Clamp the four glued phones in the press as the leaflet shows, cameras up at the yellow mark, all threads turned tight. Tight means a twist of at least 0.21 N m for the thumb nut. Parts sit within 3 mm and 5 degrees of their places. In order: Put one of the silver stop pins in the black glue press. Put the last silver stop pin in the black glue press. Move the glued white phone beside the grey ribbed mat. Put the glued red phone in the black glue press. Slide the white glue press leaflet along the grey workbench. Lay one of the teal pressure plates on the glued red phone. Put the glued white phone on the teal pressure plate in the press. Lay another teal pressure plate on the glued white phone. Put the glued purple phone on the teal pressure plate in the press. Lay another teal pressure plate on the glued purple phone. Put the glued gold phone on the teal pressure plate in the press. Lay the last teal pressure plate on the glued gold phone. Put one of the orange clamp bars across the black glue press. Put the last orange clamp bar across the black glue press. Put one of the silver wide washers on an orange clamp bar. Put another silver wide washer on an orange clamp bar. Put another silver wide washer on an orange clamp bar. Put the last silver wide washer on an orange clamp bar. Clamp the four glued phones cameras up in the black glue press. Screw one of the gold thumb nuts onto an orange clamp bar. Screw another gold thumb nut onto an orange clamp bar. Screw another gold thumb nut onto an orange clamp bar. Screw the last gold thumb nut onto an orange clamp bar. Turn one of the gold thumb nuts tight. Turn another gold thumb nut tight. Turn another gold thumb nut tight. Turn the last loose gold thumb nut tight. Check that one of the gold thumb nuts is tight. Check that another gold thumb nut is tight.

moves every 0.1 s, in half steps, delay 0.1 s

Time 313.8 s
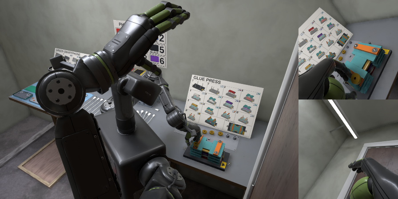C534 R506536355572539557533408522096t515488623i521606624m504606625r487607622l472604602e487602285 L546701451501600501417501444032t514476624i524426626m506430625r490460566l478461560e502638507

L538500442i500504499
L543500461t501501500i500508499
L537500500i500503499m500506499
L521498540i500501500m500502500e475492523
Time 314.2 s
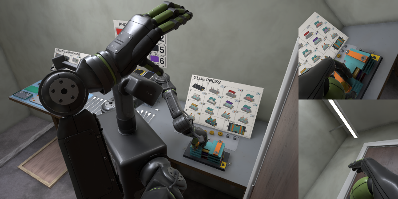C534 R507536353572539557533408522096t515488623i521606624m504606625r487607622l472604602e487602285 L554701444500600501417500445030t515476624i524431625m506430625r490460566l478461560e509640501

L490498560i500499500e456490537
L466500552e451492541
L449502532
L456498500t492493499
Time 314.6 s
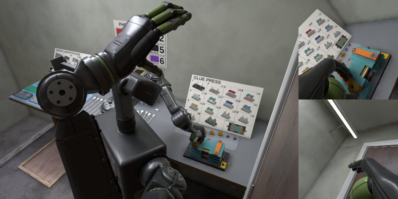C534 R506536354572539557533408522096t515488623i521606624m504606625r487607622l472604602e488601284 L549701453500600500417500445033t516478625i524430625m506431625r490460566l478461560e500638509

L482500466t498497500
L515500446t500499500
L537500441
L543500461i500507499
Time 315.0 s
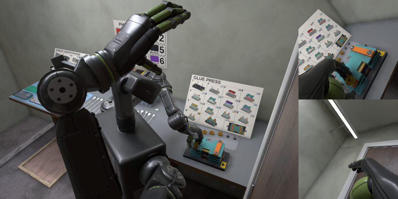C534 R507536355572540557533408522096t515488623i521606624m504606625r487607622l472604602e488601284 L550701446500600501417500444034t515476624i524429626m506425627r490460566l478461560e507639503

L538500499
L521498540i500501500m500502499e474492525
L490498560i500499500e452490543
L472500547i500499500e457494536
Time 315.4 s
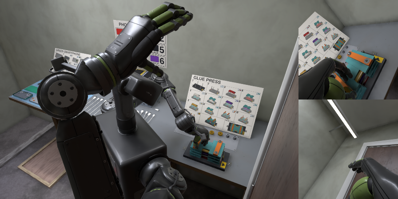C534 R507536353572539558533408522096t515488623i521606624m504606625r487607622l472604602e487601284 L554701449500600500416500445032t521478625i524431625m506431625r490460566l478461560e504639506

L473502512
L486502486t491494499
Lt495494499
L501500494t499499499
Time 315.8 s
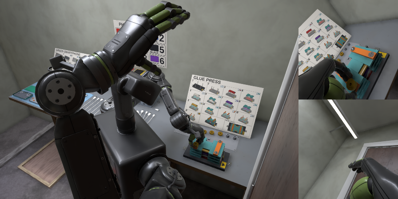C534 R507536354572539557533408522096t515488623i521606624m504606625r487607622l472604602e488601284 L550702449500600500417500445031t514476624i524430625m506431625r490460566l478461560e504639506

Lt501500500
hold
hold
L500478500t501502500i500498500m500497500
